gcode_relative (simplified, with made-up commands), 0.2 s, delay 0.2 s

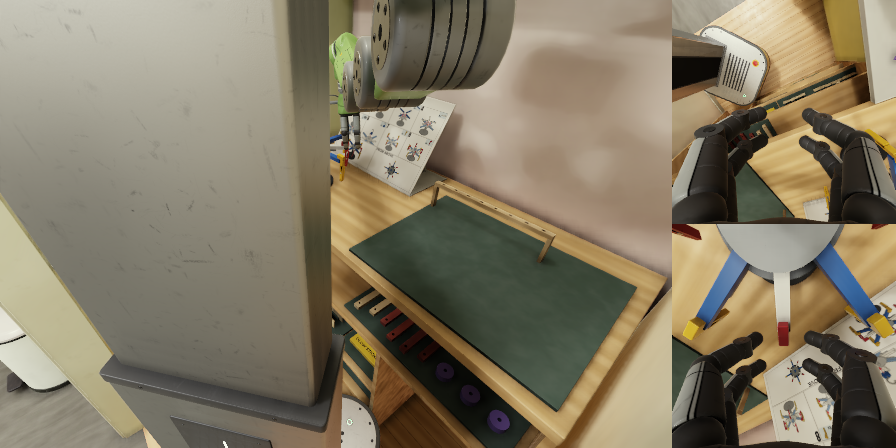R 662 -23 152, -3 -11 -99, 99 14 -5, 45, tips 18 -31 147, 18 31 147, -18 30 147, -18 -30 147. L 338 171 157, 2 -5 -100, 91 41 0, 39, tips 18 27 147, 18 -27 146, -18 -27 147, -18 27 146. Base. Camera -315 -180 558, 79 17 -60, 21 -98 0

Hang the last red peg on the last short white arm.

T1 G91 G1 X0.1 Y-0.9 Z12.0
T2 G91 G1 X0.0 Y0.0 Z0.0 A0.0 B0.0 C0.0 S38.9
